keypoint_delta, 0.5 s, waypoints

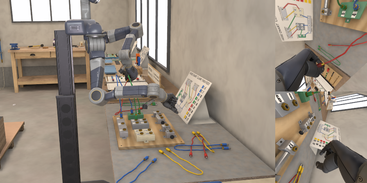R 214 534 1659, 71 70 6, 0 -8 100, 14, tips 15 27 124, 15 67 125, 6 43 74, -10 40 66, -21 39 59. L -73 441 2062, -40 63 67, -87 -50 -4, 0, tips 13 -41 123, 17 -50 125, 7 -45 63, -11 -43 55, -22 -43 50. Base. Camera 1524, 0 25 97, 100 1 0

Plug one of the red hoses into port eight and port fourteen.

R500500501500500495500500504t500500500i500500500m500501500r500500500l500500500 L482563528534518504538510504t511484494i503514494m500499499r501501501l500500500 B499500500
